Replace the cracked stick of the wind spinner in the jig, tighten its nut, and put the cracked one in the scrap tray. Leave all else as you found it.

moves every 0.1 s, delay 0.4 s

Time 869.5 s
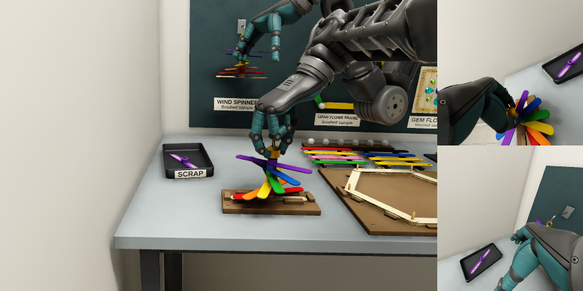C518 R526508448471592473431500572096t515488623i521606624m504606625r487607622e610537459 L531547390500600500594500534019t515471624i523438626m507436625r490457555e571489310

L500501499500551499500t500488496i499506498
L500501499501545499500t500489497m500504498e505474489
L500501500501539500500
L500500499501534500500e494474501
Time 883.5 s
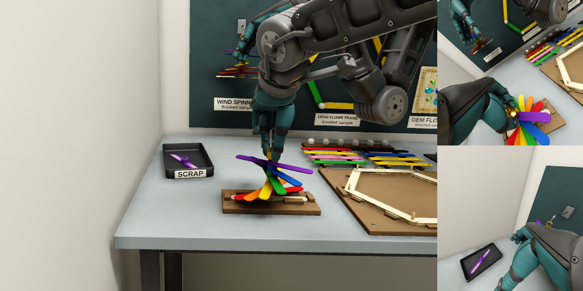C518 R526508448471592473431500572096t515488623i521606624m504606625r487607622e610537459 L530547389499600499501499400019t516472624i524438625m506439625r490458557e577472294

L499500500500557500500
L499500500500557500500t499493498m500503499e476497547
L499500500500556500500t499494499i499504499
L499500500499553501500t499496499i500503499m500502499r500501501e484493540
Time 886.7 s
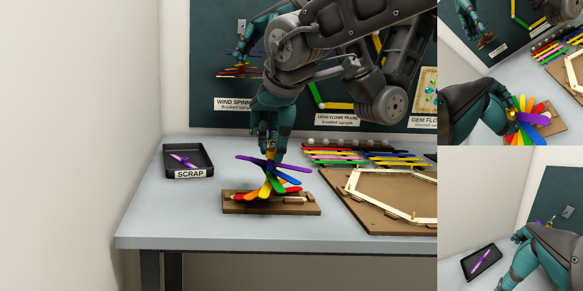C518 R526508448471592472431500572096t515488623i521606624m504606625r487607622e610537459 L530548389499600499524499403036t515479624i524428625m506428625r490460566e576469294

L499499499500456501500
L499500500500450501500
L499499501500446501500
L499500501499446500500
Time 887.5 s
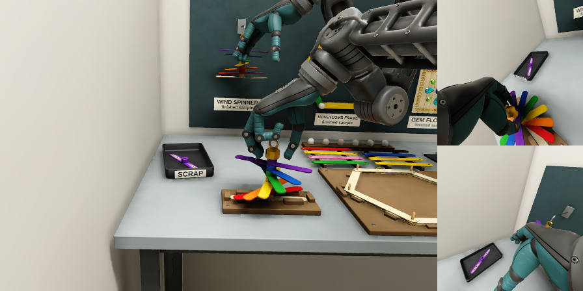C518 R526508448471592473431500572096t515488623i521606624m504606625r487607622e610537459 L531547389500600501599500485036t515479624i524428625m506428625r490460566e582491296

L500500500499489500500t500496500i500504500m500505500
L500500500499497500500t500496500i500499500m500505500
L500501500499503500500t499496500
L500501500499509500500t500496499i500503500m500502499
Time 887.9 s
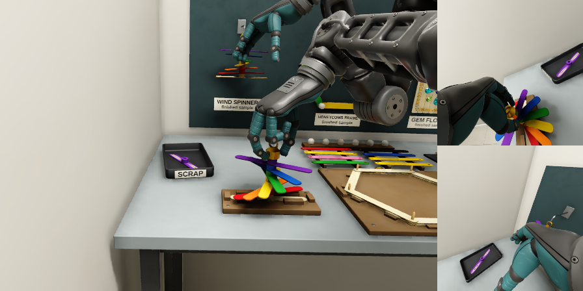C518 R526508448471592473431500572096t515488623i521606624m504606625r487607622e610537459 L531547390500600501592500539027t515475624i524434625m506432625r490460566e576498309

L500500500500521500500t501487496i499508498m500506497r500500498
L500500499500533500500t502480493i498511497m500509496r500500497e510481471
L500500498500544500500
L500500499500552499500t500481494i499510497m499510496r500500497
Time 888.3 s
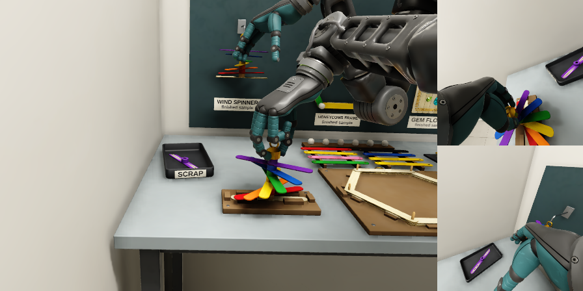C518 R526508448471592473431500572096t515488623i521606624m504606625r487607622e610537459 L531548390500600500591501543022t515472625i524435625m506436626r490460566e575499312

L500500499501554499500t500482494r500500497e518472466
L500500499501553500500t500484495i499509498m500509497
L500500499501548500500t499485495i498508498m500508497r500500497e505470483
L500500500501544499500t499487496i498507498m500507498e496468492
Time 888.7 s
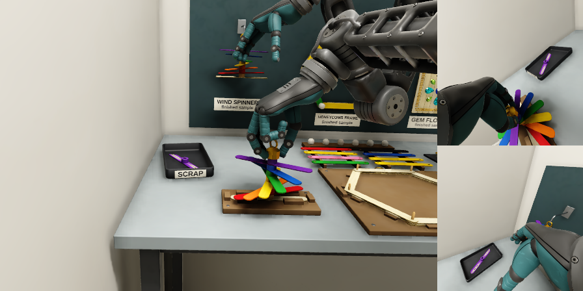C518 R526508448471592472431500572096t515488623i521606624m504606625r487607622e610537459 L531548390500600499600500494017t517469624i523438625m506437625r490459563e578493302

L500500500501541499500t499488497i499506498m500506498r500499497e487461500
L499500499501537500500t499490497e484464506
L499500499501534500500t499492498i500504499m500504498r500499498
L499500500500532500500i499504499r500499498
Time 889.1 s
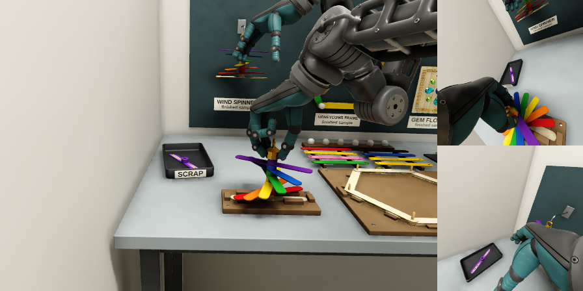C518 R526508448471592472431500572096t515488623i521606624m504606625r487607622e610537459 L531548389500600499572499430017t516470624i524438625m506437625r490459559e583482291

L499500500500534499500e489502511
L499500500500539500500t499494498i499502499m500503499r500499499
L499500500501543500500t499493498i499503499r500499500
L500500501501548500500t499491498i499504499m501504499e479513528
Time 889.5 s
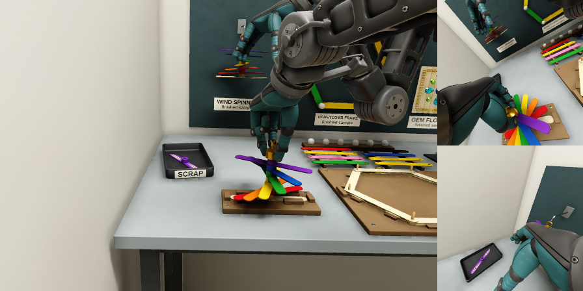C518 R526508447471592473431500572096t515488623i521606624m504606625r487607622e610537459 L531548389500600500528500404018t516471624i524438625m506437625r490458557e578469292

L499500501500553500500t499487496i499506498m500506498
L499500501500557500500t499485496i499508498m500507498e472504543
L499500501500558500500t499486496i499507498
L499500501500557500500t499487496
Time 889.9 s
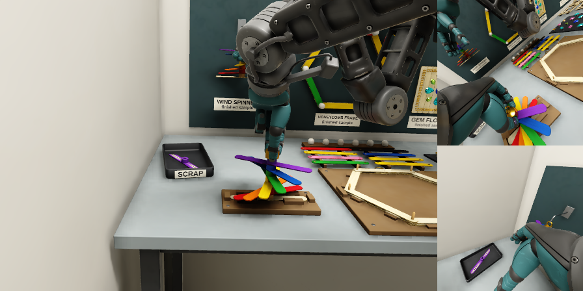C518 R526508448471592473431500572096t515488623i521606624m504606625r487607622e610537459 L530548389500600500474500403019t516471624i523438625m506437625r490457556e573473298

L499500501499557500500t500489497e479497548
L500500500499554501500t500490497i499506498m500506497
L499500500499549501500t500492498i499505499m500505498
L500501499499538500500t500496499i500502499m500502499e492494525
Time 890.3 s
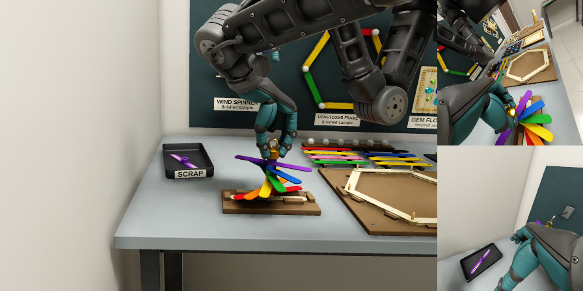C518 R526508448471592473431500572096t515488623i521606624m504606625r487607622e610537459 L530547390500600501413501450018t515470624i524438625m506437625r490457556e564475314

L500500500499526500500t500501500i500499500m500499500
L499500500499514501500t500502500i500497500m500497500
L500500500t499504500i500495500m500495500
Lt499508500i500491500m500491500r500502504
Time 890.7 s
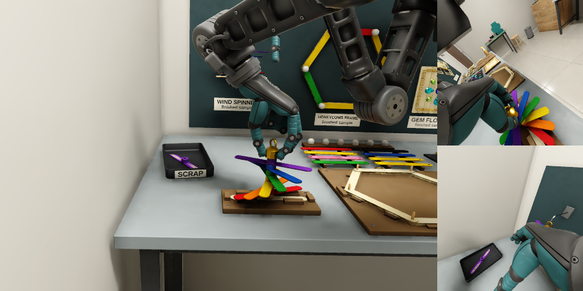C518 R526508448471592473431500572096t515488623i521606624m504606625r487607622e610537459 L530548390501600501402500520018t515470624i524438625m506437625r490457556e557474330

Lt499506500m500493500r500501505
Li500495500m500496500r500501505
L500500500500499500500i500499500r500501506
L500500500500494500500m500501500
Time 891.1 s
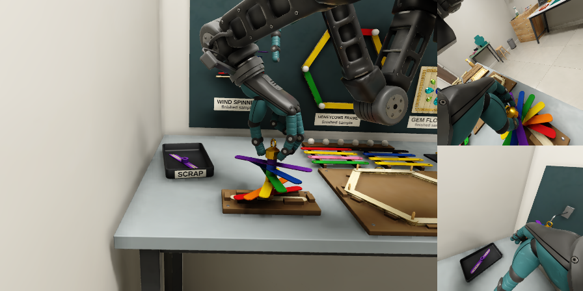C518 R526508448471592473431500572096t515488623i521606624m504606625r487607622e610537459 L530548390500600500407500537025t515474624i524434625m506433625r490457556e556473335

L500500500500486500500r500501504
L500500499500474500500
L500500499500463500500e507504477
L500500499500454500500
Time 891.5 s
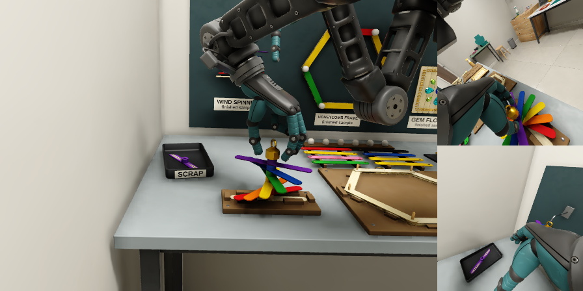C518 R526508448471592473431500572096t515488623i521606624m504606625r487607622e610537459 L530548390500600500407500536036t515479624i524428625m506427625r490459563e556473335

L500500499501449500500e515504461
L500500499501446500500
L501500499500445500500e523499454
L501500499500444500500
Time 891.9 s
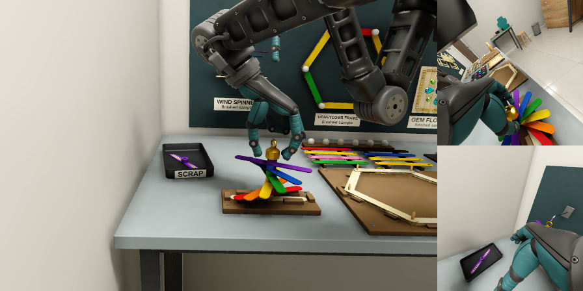C518 R526508448471592472431500572096t515488623i521606624m504606625r487607622e610537459 L530548390500600499400500496036t515479624i524428625m506428625r490460566e558474329

L501500500500445500500e527492457
L501500500501448500500
L501500500501451500500e520484472
L501500500500456500500
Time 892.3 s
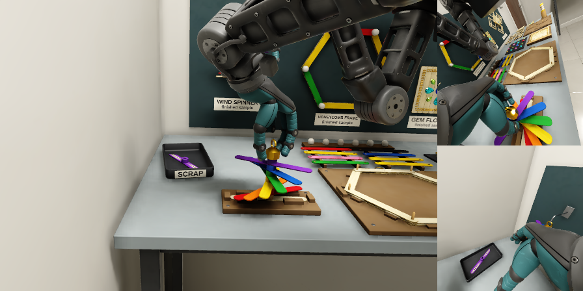C518 R526508448471592472431500572096t515488623i521606624m504606625r487607622e610537459 L530548389500600499431499428036t515479624i524428625m506428625r490460566e565476312

L500500500500463500500e508476487
L500500500500468500500
L501500500500470500500e507494492
L501499501500469500500e512516490
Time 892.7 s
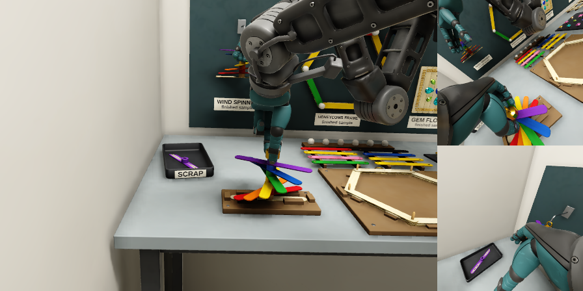C518 R526508448471592472431500572096t515488623i521606624m504606625r487607622e610537459 L530548389500600499496499400036t515479624i524428625m506428625r490460566e574472297

L501501501500467500500e515533491
L500500501500465500500e516541494
L499500501500461501500e513544501
L499500500500454501500
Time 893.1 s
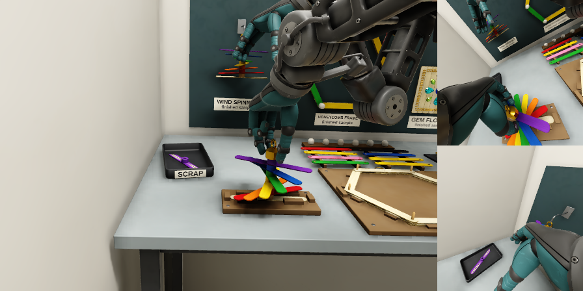C518 R526508448471592472431500572096t515488623i521606624m504606625r487607622e610537459 L531548389500600499540499408036t515479624i524428625m506428625r490460566e576465293

L499500500500449501500
L498499501500446501500
L499499501499447501500e480526535
L500500502499451500500e478519538
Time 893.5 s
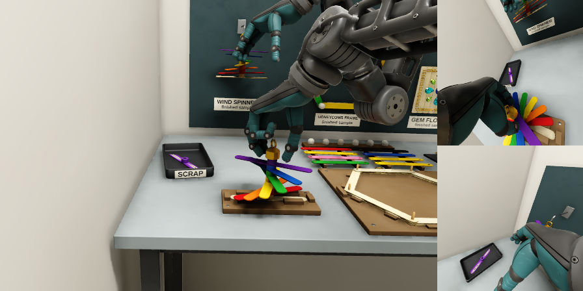C518 R526508448471592472431500572096t515488623i521606624m504606625r487607622e610537459 L531548389501600499580499440036t515479624i524428625m506428625r490460566e582480291

L500500501499460500500t500490500i500505500m500505500e480512534
L500500501499472500500
L500500500499483500500t500496500i500505500m500505500
Lt500497500i500505500m500505500
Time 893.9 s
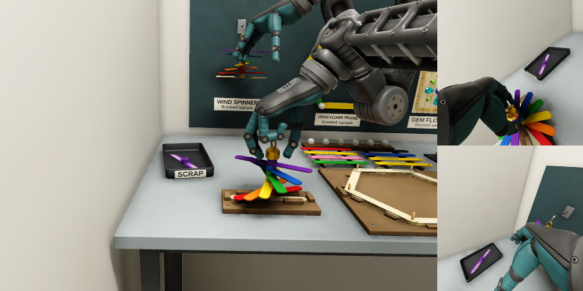C518 R526508448471592473431500572096t515488623i521606624m504606625r487607622e610537459 L531548389500600500599500510036t515479624i524428625m506428625r490460566e578492301

L500501500499500500500t501501500i500502500m500502500
L500500500500505500500t501492498i499503499m500503499
L500500500500513500500t502480494i498508497m500508496r500500497
L500500499500525499500t503472489i498513495m500512494
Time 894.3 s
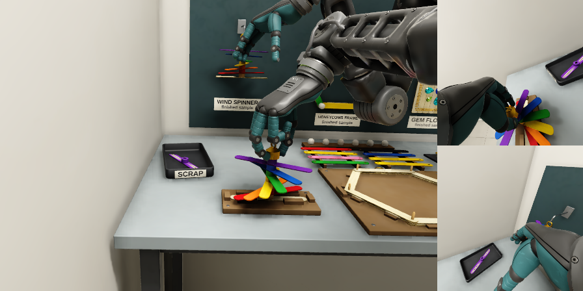C518 R526508448471592473431500572096t515488623i521606624m504606625r487607622e610537459 L531547390500600500589500545024t514472624i524433625m506433625r490460566e573496311

L500500499500537500500t502474490r500500497e512480470
L500500499500548500500r500500497
L500500499500554500500t502476491
L499500499501554500500t501477491i498512497m500511496r500500497e518472469
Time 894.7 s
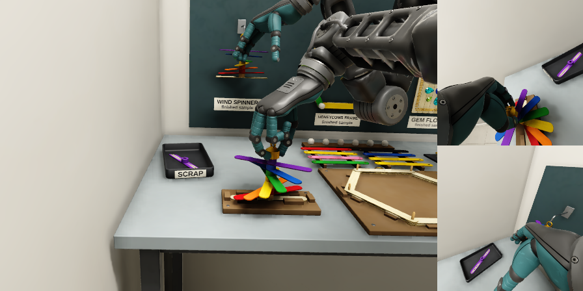C518 R526508448471592473431500572096t515488623i521606624m504606625r487607622e610537459 L531548390500600500594500534018t515469624i523435625m506436624r490460564e574496310

L499500499501551500500t501479492i498511497m500510496r500500497
L499500500501545500500t501480493i499510497m500509497e502470487
L500500500501540500500t500482494r500499497
L499500499501537499500t500483494i499509497m500508497
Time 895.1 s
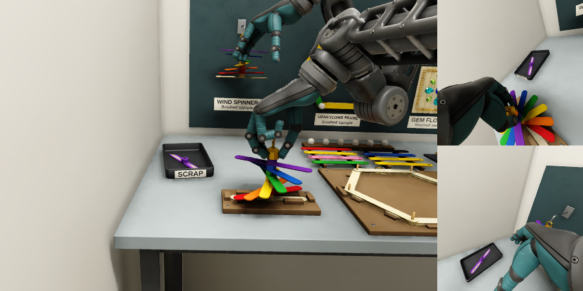C518 R526508448471592472431500572096t515488623i521606624m504606625r487607622e610537459 L531548389500600499595499468017t516468624i524436624m506436624r490459561e580487297

L499500499501535499500t500484495i498508498
L499500500501534500500t500485495i498507498r500499499
L499500500500534500500m499507497
L500500501500537500500r499498499e488502512
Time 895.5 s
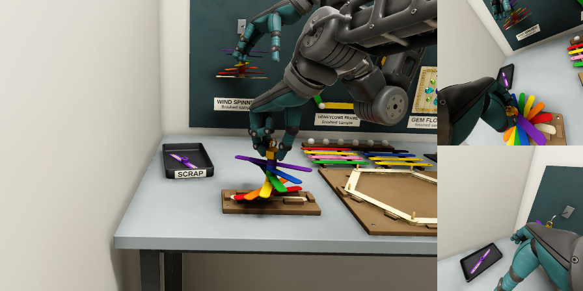C518 R526508448471592473431500572096t515488623i521606624m504606625r487607622e610537459 L531548389500600499558499419017t515468624i524436625m506436625r490459557e581476291

L500500501501540500500t500484495i499508498
L500500501501543500500t500483494i499509497m500508497
L500500501500548500500e478509529
L500500501500553500500
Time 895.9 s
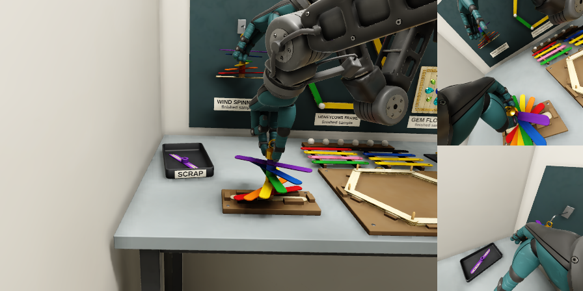C518 R526508448471592473431500572096t515488623i521606624m504606625r487607622e610537459 L530548389500600499514499401017t515468624i524436625m506436624r490458556e578473293

L499500501500556500500t500482494
L499500501500557500500e473500547
L500500501500558500500
L499500501500557501500
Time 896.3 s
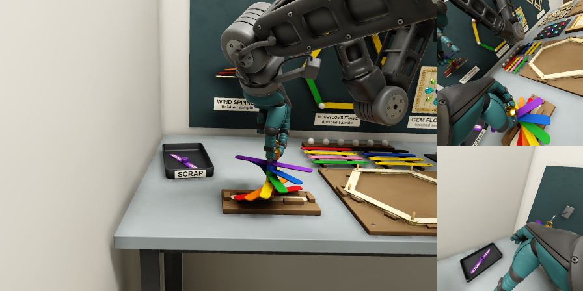C518 R526508447471592473431500572096t515488623i521606624m504606625r487607622e610537459 L530548389500600500453500412017t515468624i524436625m506436624r489456555e571476301

L500500500500553501500e485493538
L500500500499547501500t500487496i499507498m500507498
L500500499499535500500t500495499i500502500m500502500
L500501500499523500500t500501500i500499500m500499500
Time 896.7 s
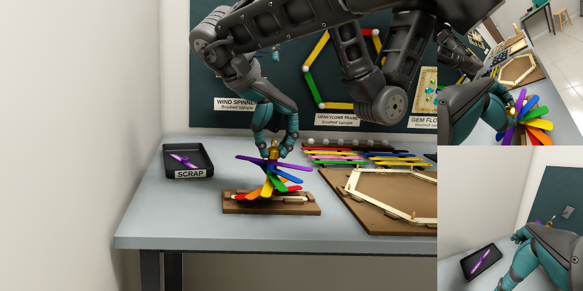C518 R526508448471592473431500572096t515488623i521606624m504606625r487607622e610537459 L530548390501600501404501472017t515468624i524436625m506436625r489456555e561477320

L500500499500511500500t500503500i500497500m500497500
L500500500500504501500t500505500i500495500m500495500
Lt500508500i500492500m500493500r500502504
Li499495500r500501505
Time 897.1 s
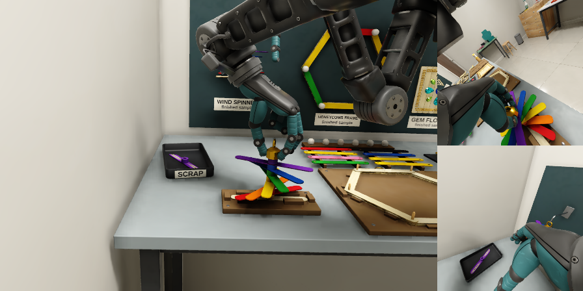C518 R526508448471592473431500572096t515488623i521606624m504606625r487607622e610537459 L530548390501600500405501530018t515469624i524435625m506436625r489456555e557475333

Lr501503507
L500500500500496500500r501502507
L500500500500488500500m501500500
L500500499500477500500r500500503e503501488
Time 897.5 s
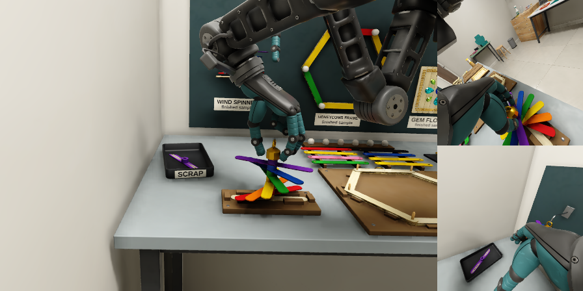C518 R526508448471592473431500572096t515488623i521606624m504606625r487607622e610537459 L530548390500600500407500536031t515475624i524429625m506429625r489458557e557475334

L500500499500465500500
L500500499499455500500r500500501
L500500499500449499500e514507464
L500500499500446500500
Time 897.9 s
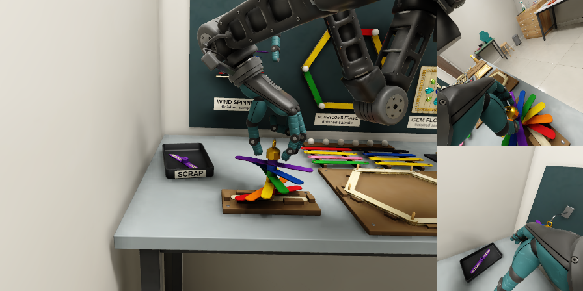C518 R526508448471592473431500572096t515488623i521606624m504606625r487607622e610537459 L530548390500600500403500526035t515478624i523428625m506428625r490460565e557475333

L500500499500445500500e522500455
L501500499500445500500
L501500499500445500500e527495457
L501500500501447500500
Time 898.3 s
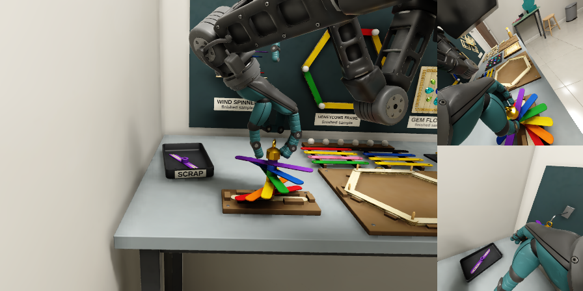C518 R526508448471592472431500572096t515488623i521606624m504606625r487607622e610537459 L530548390500600500407500463035t515478624i523428625m507428625r490460566e560477322

L501500500501451501500e522486469
L501500500500455501500
L500500500500460501500e510479485
L501500500500465500500
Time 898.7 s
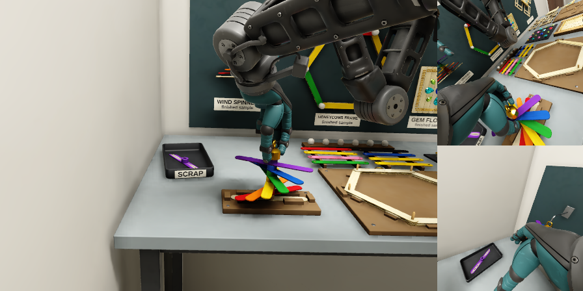C518 R526508448471592472431500572096t515488623i521606624m504606625r487607622e610537459 L530548389501600499460499408035t515478624i523428625m507428625r490460566e570476304

L501500500500467500500e508498492
L501500501500466499500e513519491
L501500501501464500500e517536493
L500500501500463501500e516542498
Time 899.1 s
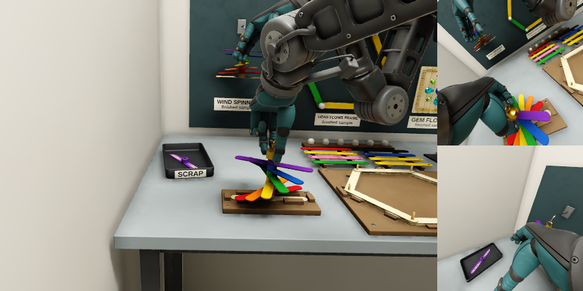C518 R526508448471592472431500572096t515488623i521606624m504606625r487607622e610537459 L530548389500600499519499402035t515478624i523428625m507428625r490460566e576470294

L499500500500458501500e512543505
L498500500500452501500
L499500500500447501500
L499499501499445500500
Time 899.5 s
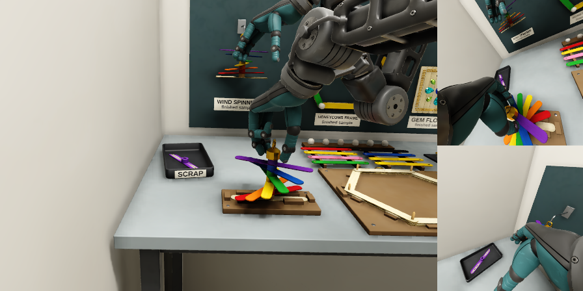C518 R526508448471592472431500572096t515488623i521606624m504606625r487607622e610537459 L531548389501600500563499422035t515478624i523428625m507428625r490460566e581475291

L500499502499448500500e479524537
L500500502499453500500t500499500m500502500e477515538
L499500501499464501500t500493500i500507500m500507500
L499500500499475500500t501488498i500505500m499505499r500500499
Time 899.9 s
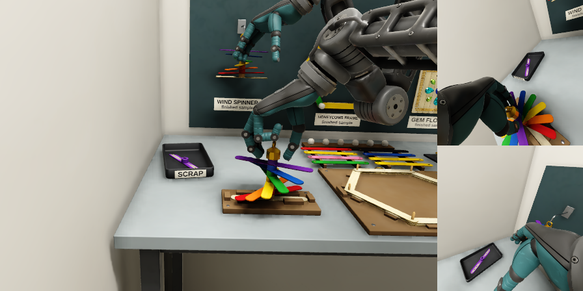C518 R526508447471592473431500572096t515488623i521606624m504606625r487607622e610537459 L531548389500600500598500479035t515478624i523428625m507428625r490460566e583490295

L500501500499486500500t500497500m500505500r499500500
Lt500503500i500504500m500504500r499500500
L500500500499502500500t500505501
L500500500499506499500r501500500
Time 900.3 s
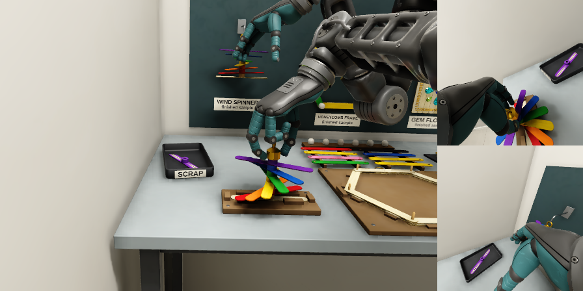C518 R526508448471592473431500572096t515488623i521606624m504606625r487607622e610537459 L530548390499600501593500538028t515475624i523431625m507432625r490460566e576498309

L501500500500517499500t501491498i500503499m500504498
L500500500500529500500t502474492i499511496m499511495r501500497e508484474
L500500498500541500500t504461483i498518493m499517492r500500497
L500500498501550500500t503465484i497518493r500500497
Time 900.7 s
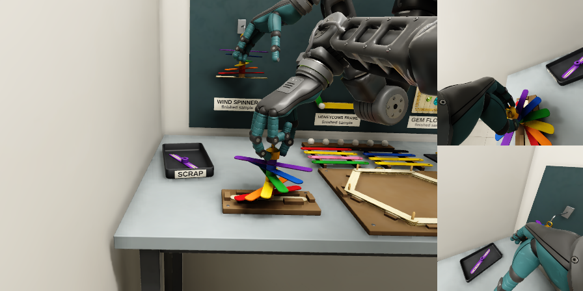C518 R526508448471592473431500572096t515488623i521606624m504606625r487607622e610537459 L531548390500600500590501543024t515475624i523435625m506436625r489460566e575500312

L500500499501554500500t503467485m499517492r500500497e519472464
L500501500501554500500t502470487i497517494m499516493r500500497
L500500500501551499500t502475490i498515495m499514494r500500497e506468481
L500500500501546499500t501478492i498513496m500512495r500500497e498467489
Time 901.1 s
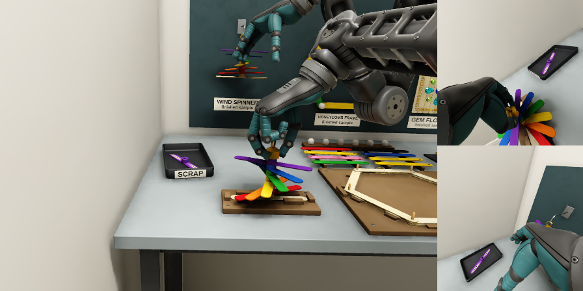C518 R526508448471592472431500572096t515488623i521606624m504606625r487607622e610537459 L531548389500600499600500500016t516469623i524437624m506438624r490460563e578495303

L501500500501542499500t500482494i498509497m500509496e489463498
L500500499501538499500t500485496i498508498m501508497r500499498e485464504
L500500499501535500500t499488497m501507498r500499498
L499501500500533500500
